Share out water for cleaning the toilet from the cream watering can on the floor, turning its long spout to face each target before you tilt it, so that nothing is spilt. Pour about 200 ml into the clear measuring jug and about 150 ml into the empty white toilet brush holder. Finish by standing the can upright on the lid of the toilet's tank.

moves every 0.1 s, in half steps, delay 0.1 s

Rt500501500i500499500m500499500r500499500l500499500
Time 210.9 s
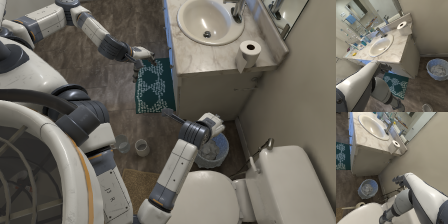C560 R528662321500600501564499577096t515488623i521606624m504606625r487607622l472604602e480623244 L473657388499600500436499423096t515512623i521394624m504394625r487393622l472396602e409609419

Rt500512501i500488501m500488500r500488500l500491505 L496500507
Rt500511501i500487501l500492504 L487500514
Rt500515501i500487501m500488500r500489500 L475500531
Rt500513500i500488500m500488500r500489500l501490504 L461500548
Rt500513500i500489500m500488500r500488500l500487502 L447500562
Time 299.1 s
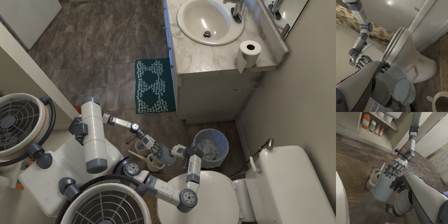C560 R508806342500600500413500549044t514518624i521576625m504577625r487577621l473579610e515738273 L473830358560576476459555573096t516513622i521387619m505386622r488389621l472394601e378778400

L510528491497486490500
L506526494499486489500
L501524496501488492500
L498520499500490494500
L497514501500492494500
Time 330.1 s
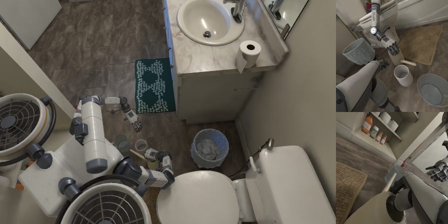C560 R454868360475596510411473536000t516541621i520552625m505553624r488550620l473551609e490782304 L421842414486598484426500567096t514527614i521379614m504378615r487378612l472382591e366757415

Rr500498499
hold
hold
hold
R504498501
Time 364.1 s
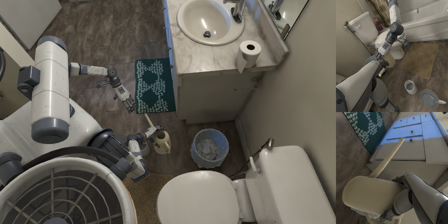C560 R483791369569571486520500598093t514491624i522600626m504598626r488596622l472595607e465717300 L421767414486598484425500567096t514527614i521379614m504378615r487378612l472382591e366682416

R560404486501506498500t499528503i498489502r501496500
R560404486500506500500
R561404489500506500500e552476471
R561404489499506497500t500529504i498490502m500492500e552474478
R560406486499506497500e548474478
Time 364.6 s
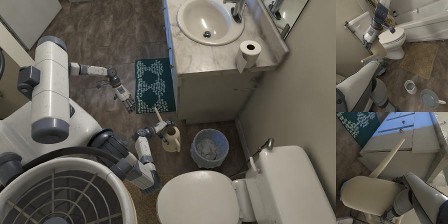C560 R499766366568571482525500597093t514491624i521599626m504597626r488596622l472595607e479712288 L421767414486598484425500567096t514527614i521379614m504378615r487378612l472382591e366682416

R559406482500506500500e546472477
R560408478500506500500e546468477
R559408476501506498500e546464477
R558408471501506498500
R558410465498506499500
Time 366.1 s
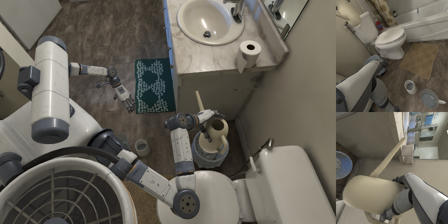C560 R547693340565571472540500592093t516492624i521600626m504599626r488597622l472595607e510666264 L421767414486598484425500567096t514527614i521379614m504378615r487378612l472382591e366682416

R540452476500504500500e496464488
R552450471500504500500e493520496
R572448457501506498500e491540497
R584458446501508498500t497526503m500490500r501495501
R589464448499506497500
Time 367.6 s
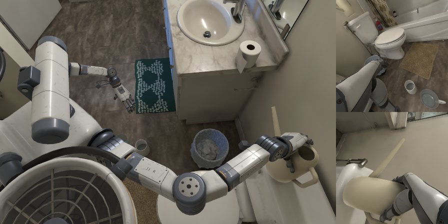C560 R612674303560571463551501586093t515492624i521600626m504599626r488597622l472595607e513634269 L421767414486598484425500567096t514527614i521379614m504378615r487378612l472382591e366682416

R538514488501500498500
R531512489501502498500
R522506493
hold
R500498500
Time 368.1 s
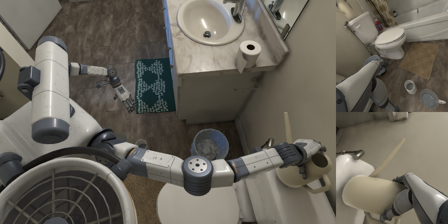C560 R622678300560571463552500585093t515492624i521600626m504599626r488597622l472595607e518638280 L421767414486598484425500567096t514527614i521379614m504378615r487378612l472382591e366682416

hold
hold
hold
hold
hold
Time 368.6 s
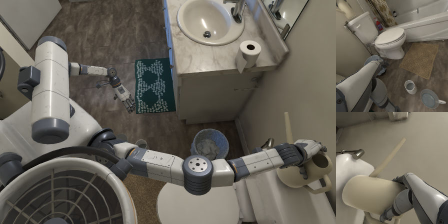C560 R622678300561570463552500585093t515492624i521600626m504599626r488597622l472595607e518638280 L421767414486598484425500567096t514527614i521379614m504378615r487378612l472382591e366682416

R498496499t496526503i499491502
hold
hold
R499500502
R499504502
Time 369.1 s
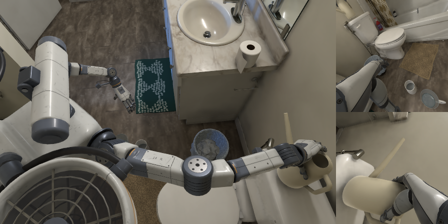C560 R622678300561571463552500585093t514492624i521600626m504599626r488597622l472595607e518638280 L421767414486598484425500567096t514527614i521379614m504378615r487378612l472382591e366682416

R500510500
R500514500
R498516499
R497518501t498525504m501489501
R500518500
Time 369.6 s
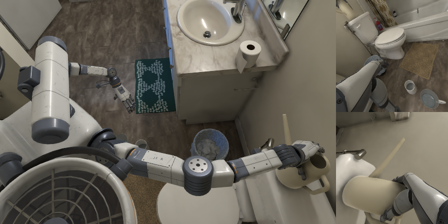C560 R622682300561570463552500585093t514492624i521600626m504599626r488597622l472595607e518639280 L421767414486598484425500567096t514527614i521379614m504378615r487378612l472382591e366682416

R500516500
R500510500
R498510499499500502500
Rt500525504i499492502m500489500r501495501 L500500500
hold
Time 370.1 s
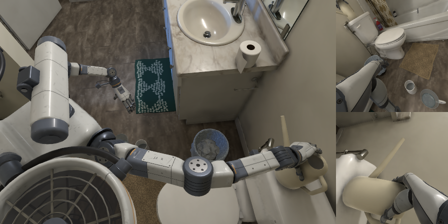C560 R622684300561570463552499585094t513491624i521600626m504599627r488597622l472595607e518640280 L421767414486598484425500567096t514527614i521379614m504378615r487378612l472382591e366682416

hold
Rt502525504r501496501
hold
hold
hold
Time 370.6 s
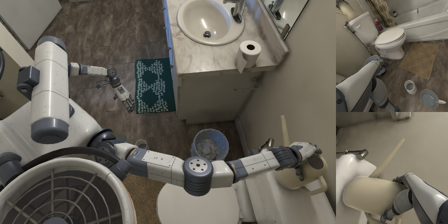C560 R622684300561570463552499585093t513491624i521600626m503599627r487597623l472595607e518640280 L421767414486598484425500567096t514527614i521379614m504378615r487378612l472382591e366682416

hold
hold
hold
hold
R501506498t501516503i499495501m500493500r501498500
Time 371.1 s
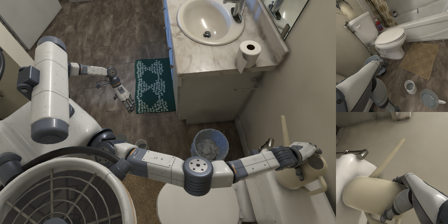C560 R622684300561570463552499585093t514491624i520600626m503599627r487597623l472595607e518640280 L421767414486598484425500567096t514527614i521379614m504378615r487378612l472382591e366682416

R501502498t500504501i500499500m500498500r500499500
R500500500t500499500i500501500m500502500r500502500l500502499
Rt499497499i500504499m500504500r500503500l500503499
R500498500t499495497i500508496m500508498r500509498l500506497
R500496500t499486492i500523486m501517491r500520491l501518488
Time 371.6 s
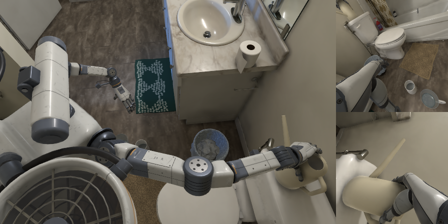C560 R622684300560571463552500585096t515488623i521602626m503601627r487599623l472597606e518640280 L421767414486598484425500567096t514527614i521379614m504378615r487378612l472382591e366682416

R500494500t500482488i500518489m501514492l500520485
R500492500t499488492i500510493m501513492r500511494
R497488501t501496497i501502498m500507496r500506496l499508493
R495482503t501501501r500504497
R492468504l500501499
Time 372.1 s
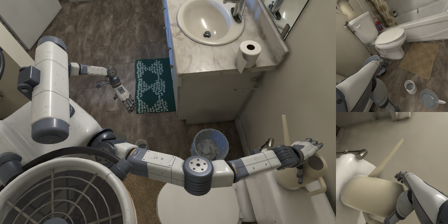C560 R622682300560571463552500585096t514471613i521620615m504620617r487619614l472618592e518639280 L421767414486598484425500567096t514527614i521379614m504378615r487378612l472382591e366682416

R489452507
R481436513
R471428516
R453440520
R435458524e471498442
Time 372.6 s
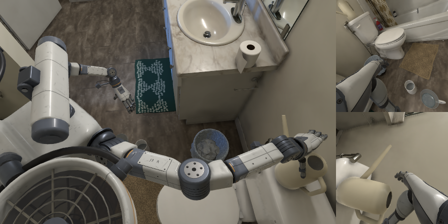C560 R617668302561571463552500585096t515472614i521620615m504621616r487622612l471619591e515632276 L421767414486598484425500567096t514527614i521379614m504378615r487378612l472382591e366682416

R421470526
R414474528
R412478529
R416480529
R428484524
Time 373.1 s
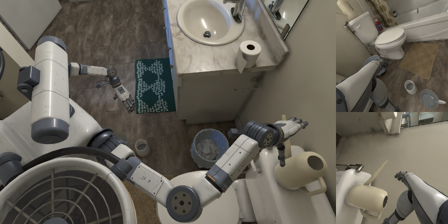C560 R596659309561570463552500585096t515472614i521620615m504621616r487622612l471619591e509638261 L421767414486598484425500567096t514527614i521379614m504378615r487378612l472382591e366682416

R443486519
R458492513
R472496507
R486498504
hold
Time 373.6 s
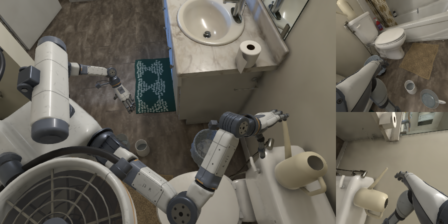C560 R582656314560570463552500585096t515472614i521620615m504621616r487622612l471619591e509648259 L421767414486598484425500567096t514527614i521379614m504378615r487378612l472382591e366682416

hold
hold
hold
hold
hold
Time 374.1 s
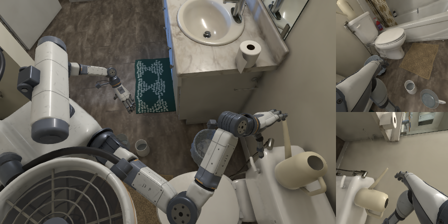C560 R582656314560571463552501585096t515472614i521620615m504621616r487622612l471619591e509647259 L421767414486598484425500567096t514527614i521379614m504378615r487378612l472382591e366682416

hold
hold
hold
hold
hold
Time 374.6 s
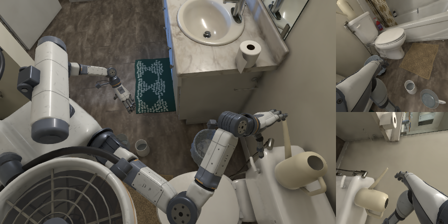C560 R582656314560571463552501585096t515472614i521620615m504621616r487622612l471619591e509647259 L421767414486598484425500567096t514527614i521379614m504378615r487378612l472382591e366682416

hold
hold
hold
hold
hold
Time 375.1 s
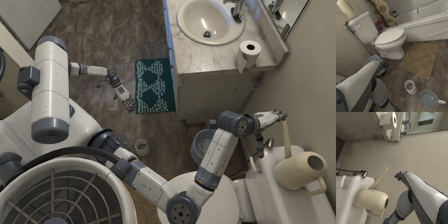C560 R582656314560571463552501585096t515472614i521620615m504621616r487622612l471619591e509647259 L421767414486598484425500567096t514527614i521379614m504378615r487378612l472382591e366682416

hold
hold
hold
hold
hold
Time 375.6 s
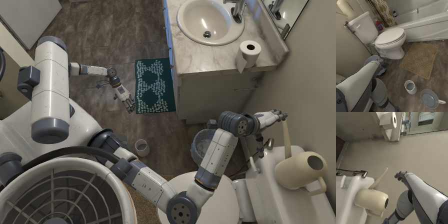C560 R582656314560571463552501585096t515472614i521620615m504621616r487622612l471619591e509647259 L421767414486598484425500567096t514527614i521379614m504378615r487378612l472382591e366682416

done
